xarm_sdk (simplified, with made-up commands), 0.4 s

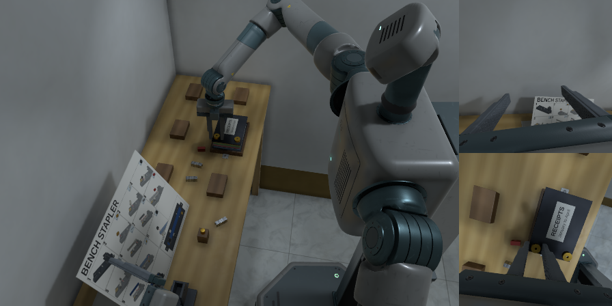R 447 -476 73, 0 0 -100, -100 5 0, 32. L 641 280 386, 82 -49 -30, -35 -83 43, 128. Base. Camera 369 611 1203, 2 -66 -75, -100 -2 -1
right.set_servo_cartesian([446.6, -476.2, 73.2, 180.0, 0.1, -92.6])
right.set_gripper_position(210)
left.set_servo_cartesian([640.7, 280.3, 386.3, 124.7, -58.3, 28.4])
left.set_gripper_position(850)
base.move(0.0, 0.0, 0.0)

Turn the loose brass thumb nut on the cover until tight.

right.set_servo_cartesian([446.7, -475.9, 73.3, 180.1, 0.2, -33.2])
left.set_servo_cartesian([640.6, 280.1, 386.5, 124.7, -58.3, 28.3])
base.move(0.2, 0.0, 0.0)
